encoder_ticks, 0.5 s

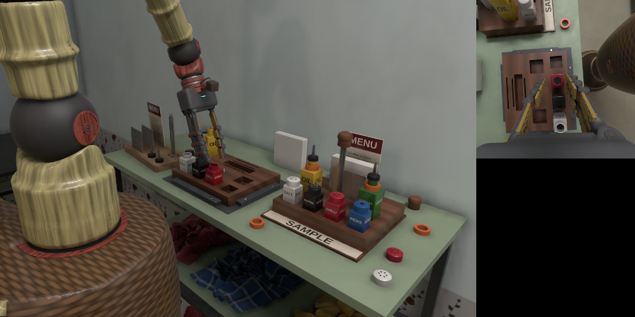R joints -13 -4 43 102 -25 51 -45, 447 3 112, -8 -36 -93, -97 24 -1, 47. Torso joints 213. Base. Camera -282 -547 460, 78 50 -37, 54 -84 1
1899,1998,2538,3212,1761,2634,1540,47,213,0,0,2048

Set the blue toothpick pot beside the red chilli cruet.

1875,2072,2470,3087,1865,2712,1581,53,213,0,0,2048
